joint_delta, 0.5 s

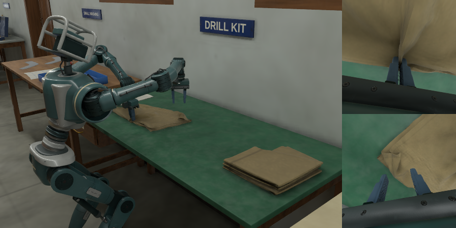R joints 105 26 -100 68 -76 93 -13, 565 -164 917, -1 0 -100, -81 58 1, 49. L joints 114 12 -114 113 100 -65 94, 359 3 820, 8 0 -100, -1 -100 0, 5. Torso joints 262. Base. Camera -539 -1602 1519, 55 76 -35, 80 -60 -4

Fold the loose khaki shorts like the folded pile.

R481524482540483464628497 L500500500500500500500495 B500500500
